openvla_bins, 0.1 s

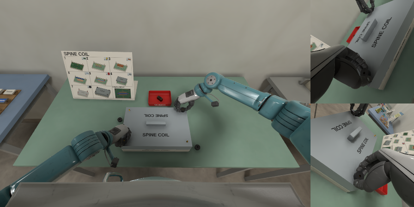R 152 30 682, 2 60 80, -100 -3 5, 19, tips 15 30 124, 24 64 125, 6 64 125. L -143 171 578, -1 60 80, -43 72 -54, 20, tips 16 -29 124, 23 -63 125, 6 -64 125. Base. Head 0 53. Camera 668, 0 -60 -80

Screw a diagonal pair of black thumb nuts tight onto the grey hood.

128 128 128 128 148 154 11 128 128 128 128 128 128 128 128 128 128 129 127 127 148 154 11 128 127 127 128 129 128 129 128 127 128 128 128 128 128
